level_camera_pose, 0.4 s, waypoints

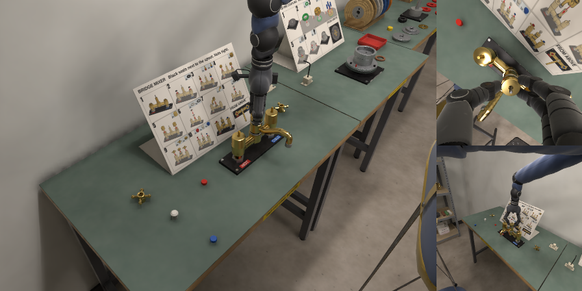R 122 688 872, 0 100 -1, 11 1 99, 29, tips 0 -25 175, 15 26 177, -15 26 177. Camera 844, 0 69 73, 100 0 0
R531672468500600499511501599029t500500500i500500500m500500500

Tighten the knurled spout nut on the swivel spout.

R530672468499600499577501564014t500516494i500487496m500487496
